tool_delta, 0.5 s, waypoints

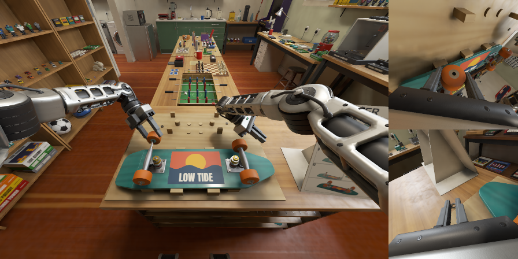R 284 407 355, 76 47 -45, -50 0 -86, 12. L -159 390 347, 56 68 -48, 76 -64 -2, 52. Base. Head 0 45. Camera 473, 0 71 71, 100 0 0

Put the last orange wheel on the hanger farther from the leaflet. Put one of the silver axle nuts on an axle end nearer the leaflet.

R500500500500500500488 L497500501500500500490 B500500500 E499500
